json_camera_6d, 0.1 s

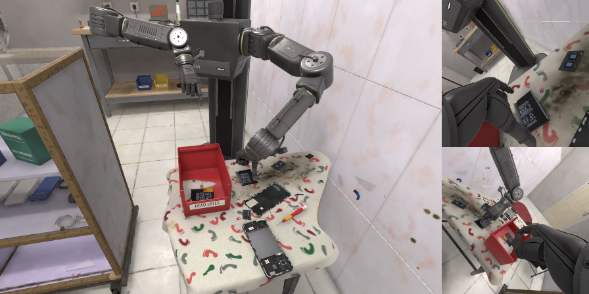R -99 -177 796, -3 81 58, 38 54 -75, 0, tips 28 65 80, 24 92 102, 4 34 54, -8 31 49, -18 32 46. L 101 81 796, 0 82 57, 31 54 -78, 60, tips 12 10 103, 13 -89 104, 5 -37 62, -8 -34 56, -18 -33 50. Camera 1127, 0 -83 -56
{"right": {"position": [-0.099, -0.177, 0.796], "rotation": [0.923, -0.200, 0.328, 0.383, 0.545, -0.746], "gripper": 0.000, "thumb": [0.028, 0.065, 0.080], "index": [0.024, 0.092, 0.102], "middle": [0.004, 0.034, 0.054], "ring": [-0.008, 0.031, 0.049], "little": [-0.018, 0.032, 0.046]}, "left": {"position": [0.101, 0.081, 0.796], "rotation": [0.950, -0.173, 0.259, 0.312, 0.539, -0.783], "gripper": 0.060, "thumb": [0.012, 0.010, 0.103], "index": [0.013, -0.089, 0.104], "middle": [0.005, -0.037, 0.062], "ring": [-0.008, -0.034, 0.056], "little": [-0.018, -0.033, 0.050]}}

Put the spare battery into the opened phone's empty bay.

{"right": {"position": [-0.099, -0.177, 0.796], "rotation": [0.924, -0.199, 0.327, 0.381, 0.546, -0.746], "gripper": 0.000, "thumb": [0.028, 0.066, 0.080], "index": [0.024, 0.092, 0.102], "middle": [0.004, 0.034, 0.054], "ring": [-0.008, 0.031, 0.049], "little": [-0.018, 0.032, 0.045]}, "left": {"position": [0.098, 0.078, 0.807], "rotation": [0.969, -0.138, 0.206, 0.248, 0.549, -0.798], "gripper": 0.060, "thumb": [0.012, 0.010, 0.104], "index": [0.014, -0.089, 0.104], "middle": [0.005, -0.037, 0.063], "ring": [-0.008, -0.034, 0.056], "little": [-0.018, -0.033, 0.051]}}
